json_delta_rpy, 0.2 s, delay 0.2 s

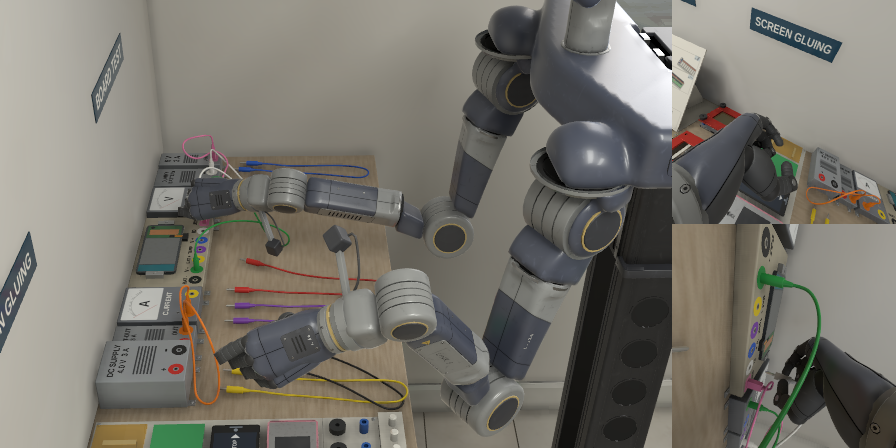R 640 -301 78, 35 -82 -46, 93 38 5, 0, tips 18 36 106, 19 56 108, 7 45 63, -10 43 56, -22 42 51. L 514 296 243, 50 -63 -59, -78 -62 0, 14, tips 17 -27 106, 17 -68 108, 6 -44 74, -10 -40 66, -21 -39 60. Base. Camera 430 1170 999, -3 -83 -55, -100 3 1

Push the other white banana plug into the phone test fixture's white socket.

{"right": {"position": {"x": 0.3, "y": -2.0, "z": -12.6}, "rotation": {"roll": -1.0, "pitch": -2.7, "yaw": -0.5}}}
